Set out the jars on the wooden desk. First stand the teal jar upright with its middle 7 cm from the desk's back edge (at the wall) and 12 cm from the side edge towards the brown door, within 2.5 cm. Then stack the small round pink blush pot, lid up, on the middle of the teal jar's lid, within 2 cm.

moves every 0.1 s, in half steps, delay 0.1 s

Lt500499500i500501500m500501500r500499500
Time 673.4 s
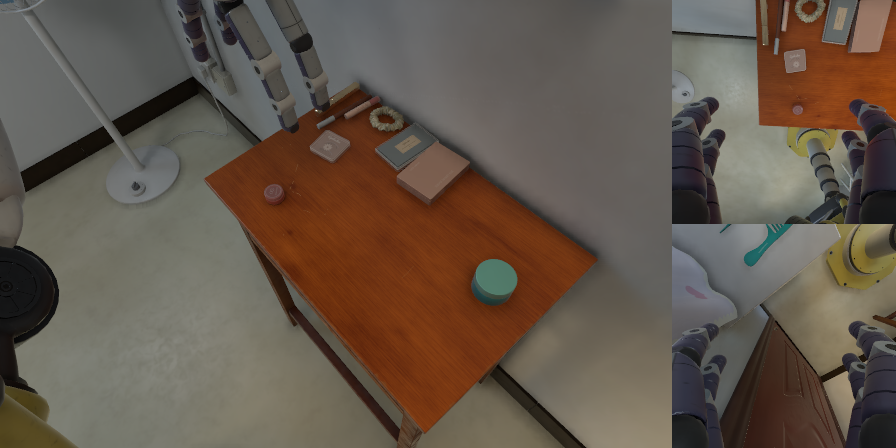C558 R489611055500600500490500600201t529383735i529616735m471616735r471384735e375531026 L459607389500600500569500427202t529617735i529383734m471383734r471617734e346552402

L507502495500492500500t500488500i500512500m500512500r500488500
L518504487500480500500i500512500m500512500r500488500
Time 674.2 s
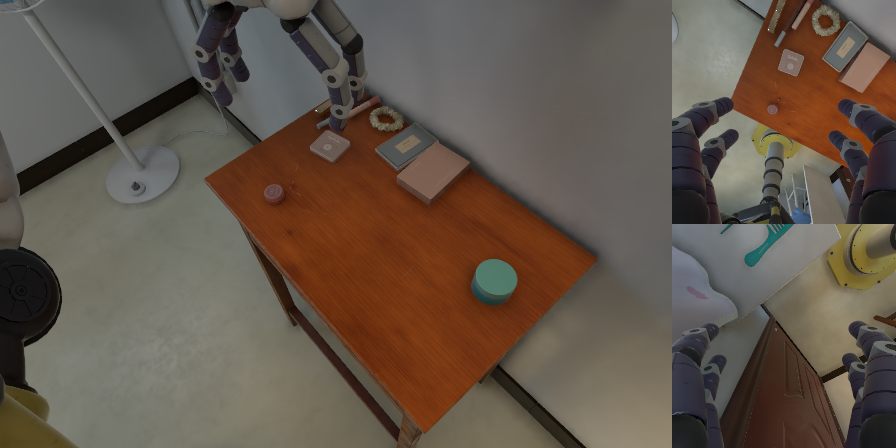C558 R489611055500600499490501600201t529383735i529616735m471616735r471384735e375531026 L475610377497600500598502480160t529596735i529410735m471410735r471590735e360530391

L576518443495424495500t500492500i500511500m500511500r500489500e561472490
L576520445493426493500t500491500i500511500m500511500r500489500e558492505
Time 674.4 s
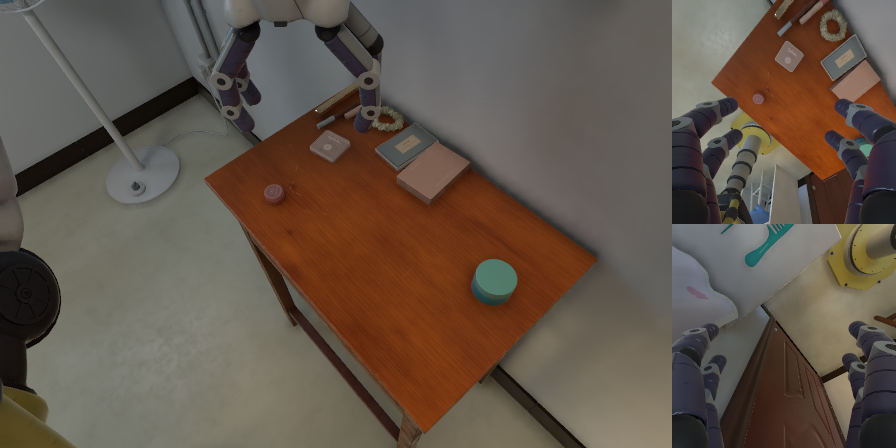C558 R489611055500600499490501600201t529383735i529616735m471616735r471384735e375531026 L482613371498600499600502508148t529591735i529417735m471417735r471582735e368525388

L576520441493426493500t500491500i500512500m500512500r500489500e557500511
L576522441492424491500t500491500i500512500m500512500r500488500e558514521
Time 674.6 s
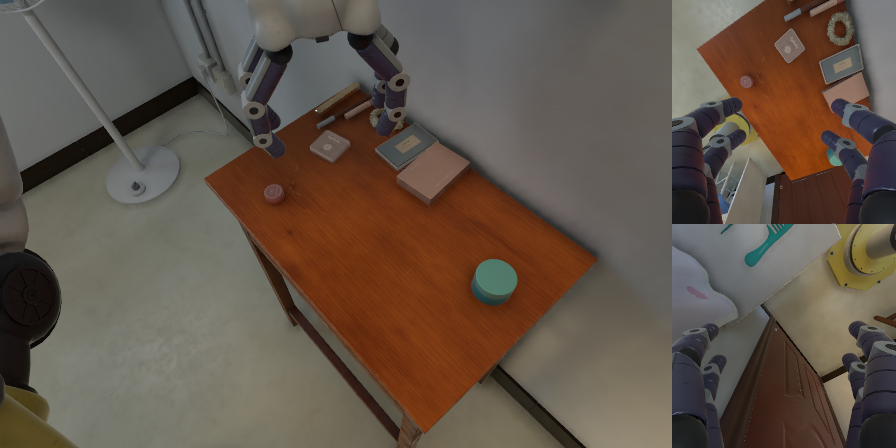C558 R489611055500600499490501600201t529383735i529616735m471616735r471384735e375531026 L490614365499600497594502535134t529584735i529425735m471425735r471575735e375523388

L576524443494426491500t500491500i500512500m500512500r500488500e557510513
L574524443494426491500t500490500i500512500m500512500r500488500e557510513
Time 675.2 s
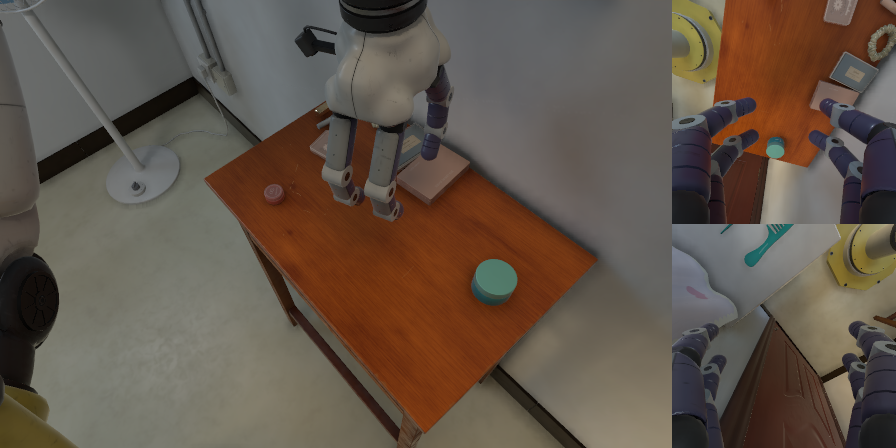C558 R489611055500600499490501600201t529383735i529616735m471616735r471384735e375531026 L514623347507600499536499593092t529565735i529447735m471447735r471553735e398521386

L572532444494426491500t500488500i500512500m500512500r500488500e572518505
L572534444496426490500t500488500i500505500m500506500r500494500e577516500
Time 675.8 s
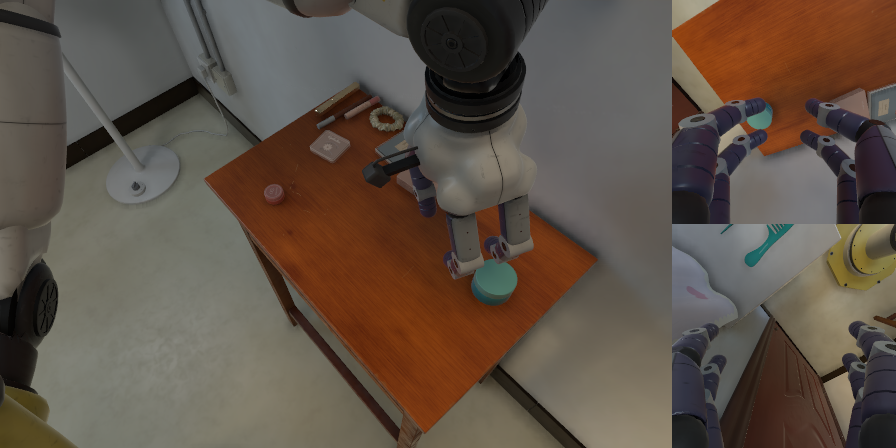C558 R489611055500600499490501600201t529383735i529616735m471616735r471384735e375531026 L536634330511599507462498592055t529542734i529462734m471462734r471538734e427524381

L548536462499464492500t500498500e561520488
L542530469497474494500m500494501e550522494
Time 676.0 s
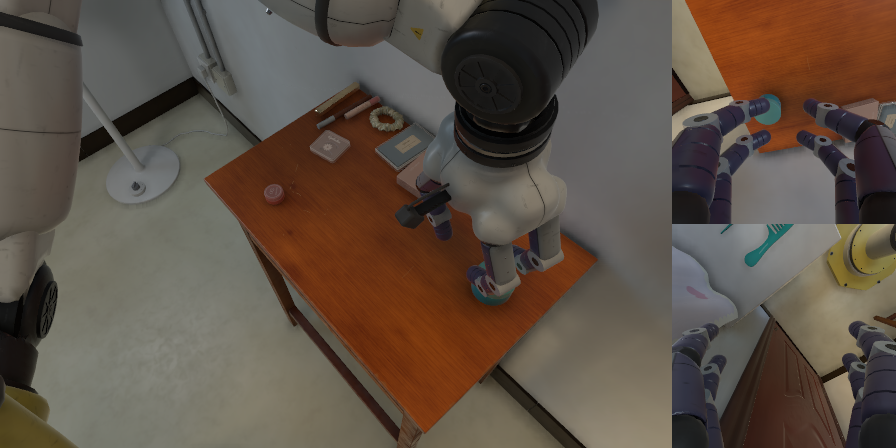C558 R489611055500600499490501600201t529383735i529616735m471616735r471384735e375531026 L541638326511599509448498586054t529541735i529462734m471462734r471538734e435526378

L531522479497486494500e535522502
L522516484e521516503
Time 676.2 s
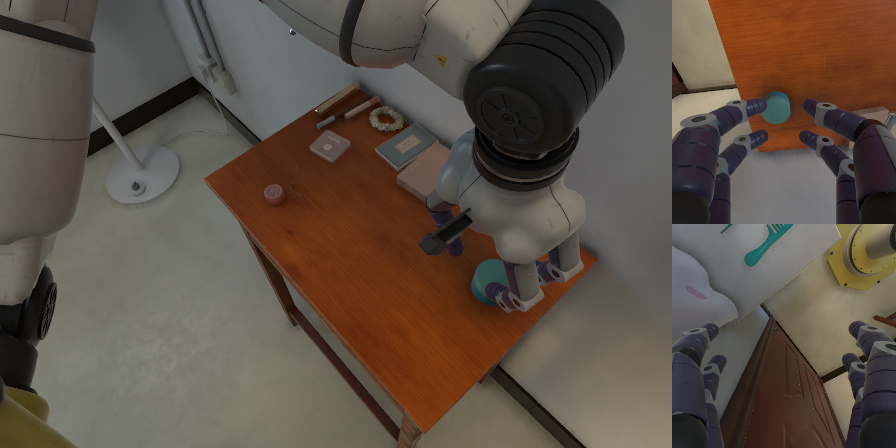C558 R489611055500600500490500600201t529383735i529616735m471616735r471384735e375531026 L545641323511599510443498582055t529541734i529460735m471459734r471540735e440528377

L513510490e507508503
Le499504504
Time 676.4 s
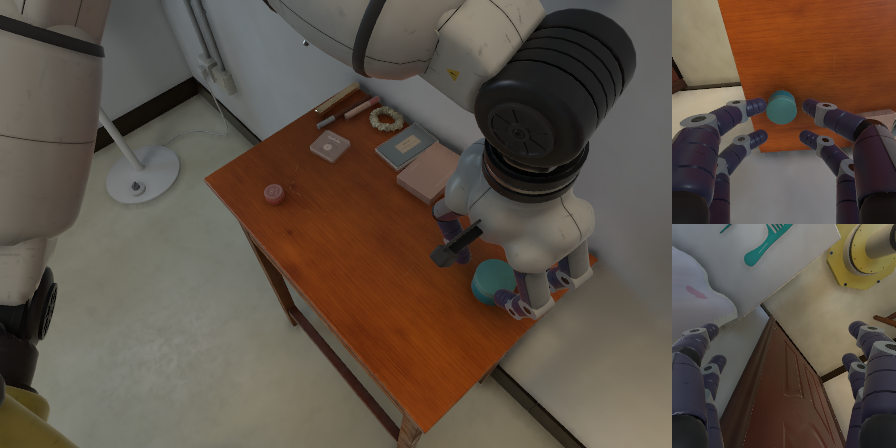C558 R489611055500600500490500600201t529383735i529616735m471616735r471384735e375531026 L546642322512599509443499582055t529541734i529460735m471459734r471540735e441529377

hold
hold
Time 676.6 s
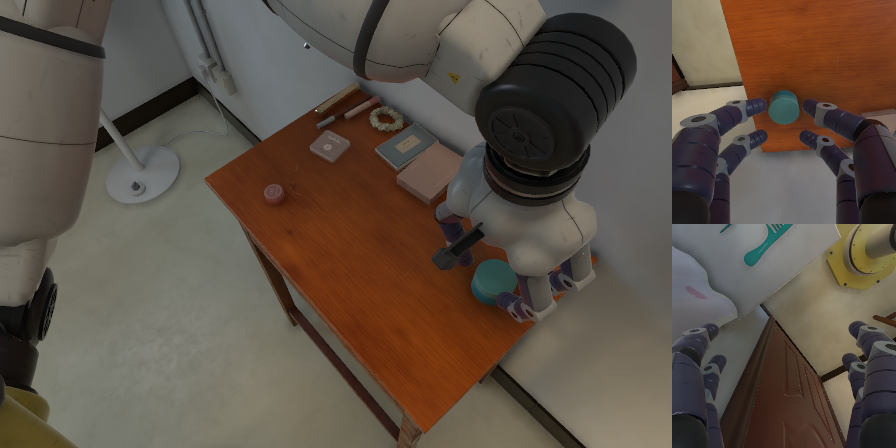C558 R489611055500600500490500600201t529383735i529616735m471616735r471384735e375531026 L546642322512599509443500582055t529541734i529460735m471459734r471540735e441529377

hold
L500512500
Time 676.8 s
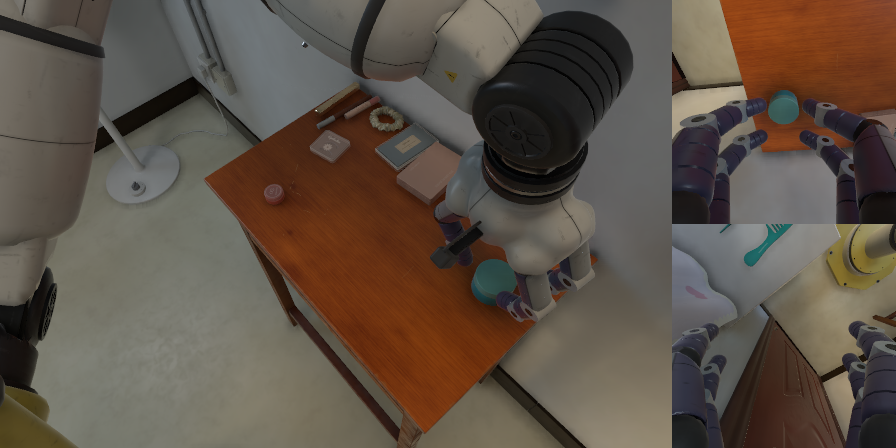C558 R489611055500600500490500600201t529383735i529616735m471616735r471384735e375531026 L546642322513599509443500582055t529541734i529460735m471459734r471540735e441529377

L500524500
L500538500
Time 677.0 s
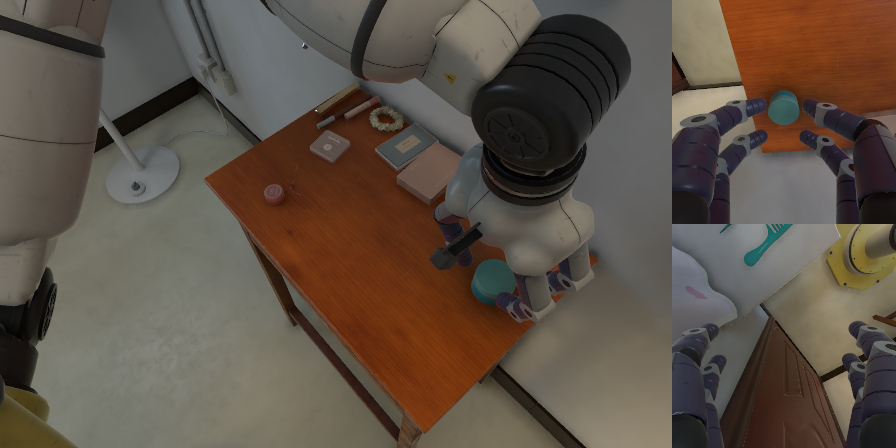C558 R489611055500600500490500600201t529383735i529616735m471616735r471384735e375531026 L546644322513599509443500582055t529541734i529460735m471459734r471540735e441529377

L500546500t500495500i500504500m500505500r500496500
L500544500e515514506
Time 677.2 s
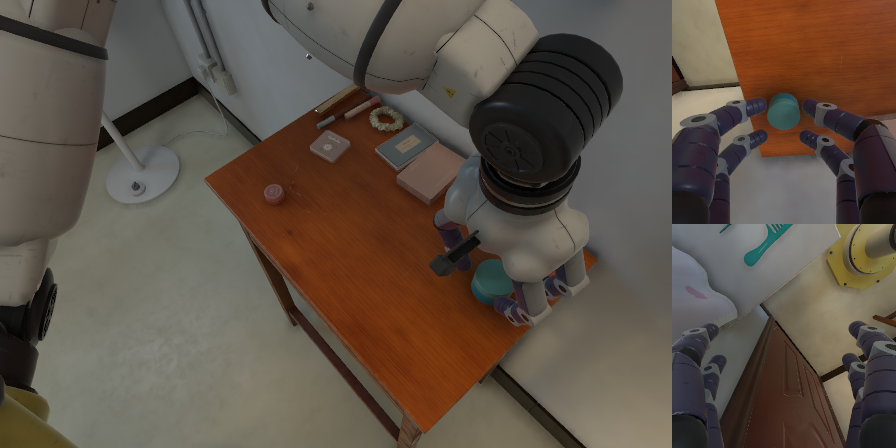C558 R489611055500600500490500600201t529383735i529616735m471616735r471384735e375531026 L546649322512599509443500582053t529539734i529461735m471460734r471540735e443530377

L502536500t500491500i500510500m500510500r500490500e511514506
L500522502t500488500i500512500m500512500r500488500e507510505
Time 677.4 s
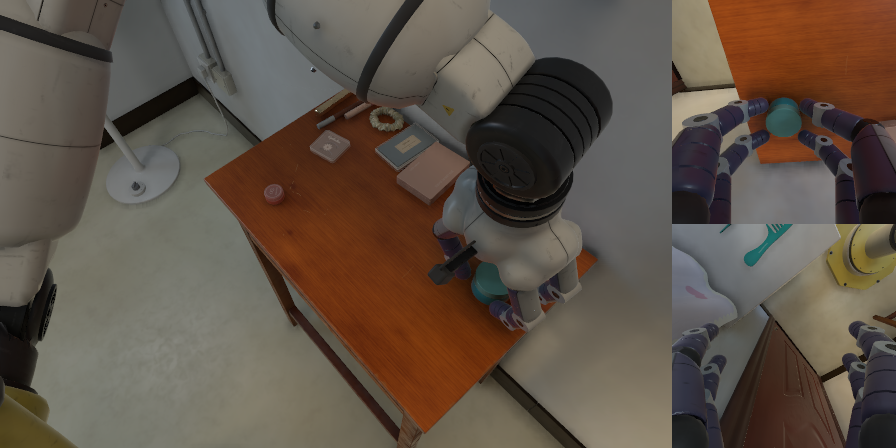C558 R489611055500600500490500600201t529383735i529616735m471616735r471384735e375531026 L547653322513599509443500582044t529534734i529465735m471465734r471535735e444531378

L498514500t500488500i500512500m500512500r500488500
Lt500500499i500501499m500501499r500499499
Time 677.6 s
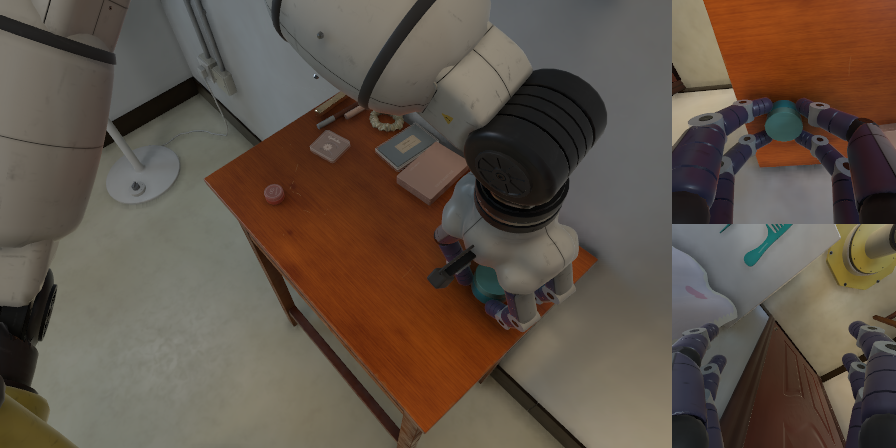C558 R489611055500600500490500600201t529383735i529616735m471616735r471384735e375531026 L547654322513599509443500582031t530528735i529471735m471470735r471529735e445532378

L500504500t500497497i500507496m500507496r500493496
Lt500492496i500515494m500515494r500485494
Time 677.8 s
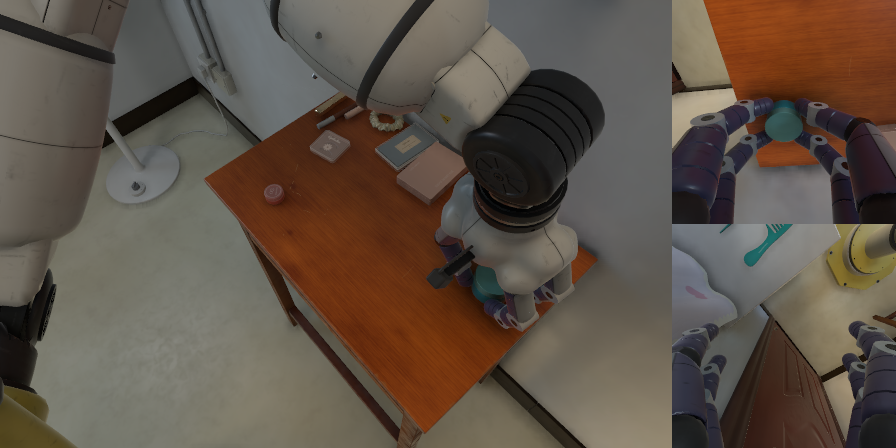C558 R489611055500600500490500600201t529383735i529616735m471616735r471384735e375531026 L547655322513599509443500582032t530529734i529471734m471470734r471529734e445532378

L500500500t500489496i500518494m500518494r500482494
L500490500i500516494
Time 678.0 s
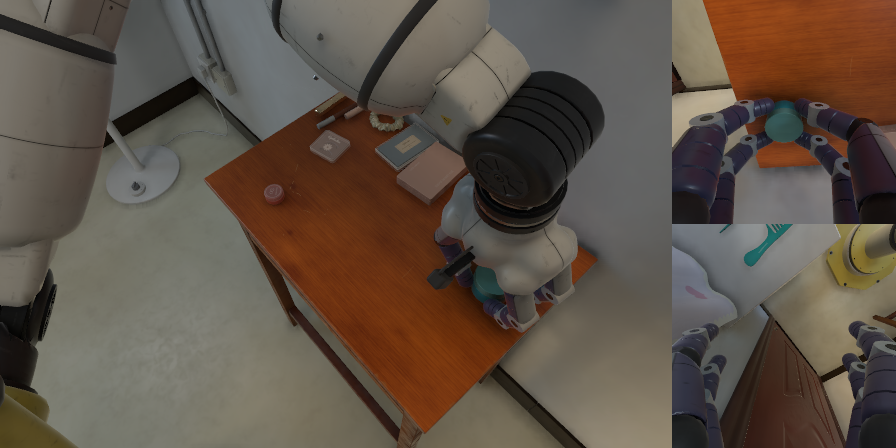C558 R489611055500600500490500600201t529383735i529616735m471616735r471384735e375531026 L547655322513599509443500582029t530527733i529473733m471473733r471528734e445532378

L500480500m500515495r500483494
L500464500
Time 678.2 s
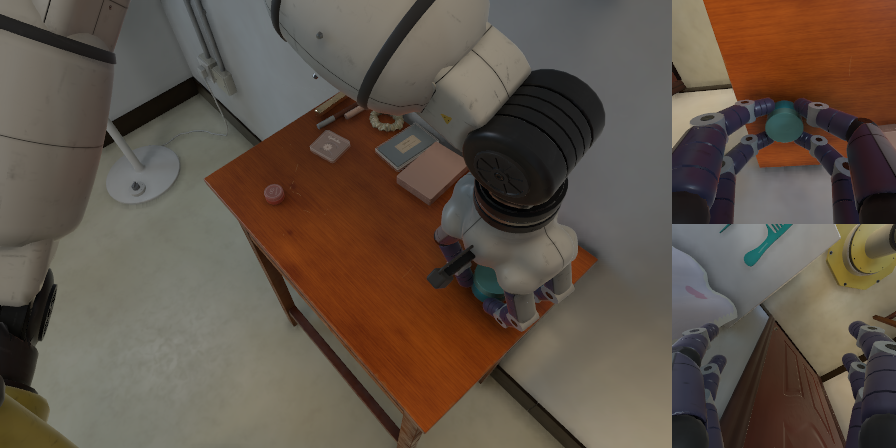C558 R489611055500600500490500600201t529383735i529616735m471616735r471384735e375531026 L547653322513599509443500582028t530527733i529473733m471473733r471528734e444532378

L500458500
L500470500i500515495
